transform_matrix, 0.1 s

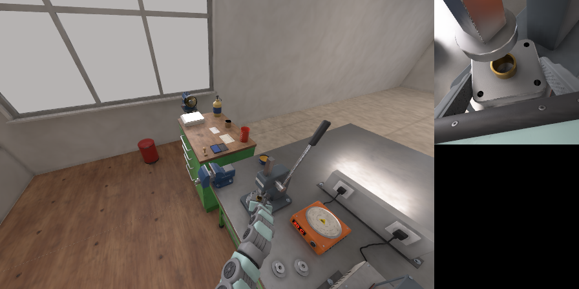R 842 -92 64, 75 -1 -67, -1 -100 0, 100. Base. Camera 304 23 874, 77 21 -61, 26 -96 0
matrix: 0.666 -0.014 0.746 0.842 -0.006 -1.000 -0.014 -0.092 0.746 0.005 -0.666 0.064; gripper: 0.100
base: 0.000 0.000 0.000

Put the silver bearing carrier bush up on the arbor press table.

matrix: 0.669 -0.012 0.743 0.840 -0.009 -1.000 -0.008 -0.091 0.743 -0.001 -0.669 0.060; gripper: 0.110
